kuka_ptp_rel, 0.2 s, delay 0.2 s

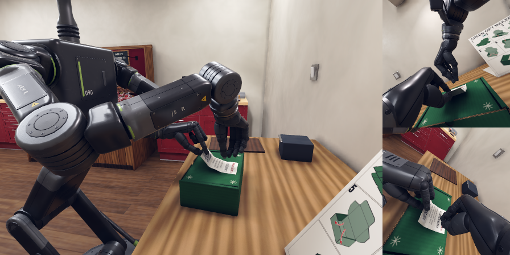R joints 62 29 -49 79 82 -79 -37, 537 -108 979, 0 0 -100, 27 96 0, 0, tips 14 39 124, 21 48 125, 4 49 125, -12 51 121, -28 53 109. L joints 59 7 -94 104 -23 -97 100, 476 -87 971, 69 -12 -72, -73 -11 -68, 0, tips 15 -38 124, 17 -49 125, 6 -45 62, -10 -43 56, -22 -42 51. Torso joints 340. Base. Camera 555 -633 1189, -20 95 -25, 98 21 -2

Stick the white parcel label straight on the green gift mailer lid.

R: PTP_REL {A1 -0.04, A2 0.00, A3 -0.03, A4 0.21, A5 -0.06, A6 0.01, A7 0.20}
L: GRIP(0.3)
